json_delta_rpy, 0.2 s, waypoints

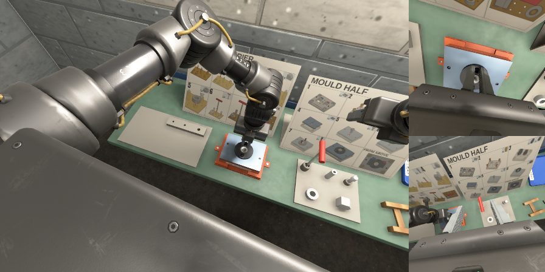R 511 -201 363, 57 3 -82, 6 -100 0, 60. L 522 40 73, 1 0 -100, 8 -100 0, 12. Base. Head 25 58. Camera 113 28 729, 48 22 -85, 42 -91 0

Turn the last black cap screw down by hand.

{"right": {"position": {"x": -0.2, "y": 0.9, "z": 0.6}, "rotation": {"roll": -0.1, "pitch": 0.2, "yaw": 0.0}}, "left": {"position": {"x": -0.3, "y": 0.3, "z": 0.9}, "rotation": {"roll": 0.0, "pitch": 0.0, "yaw": -27.0}, "grip": 0.00}, "base": {"forward": 0.6, "left": 0.0, "turn_left": 0.0}, "head": {"pan": -0.1, "tilt": -0.1}}
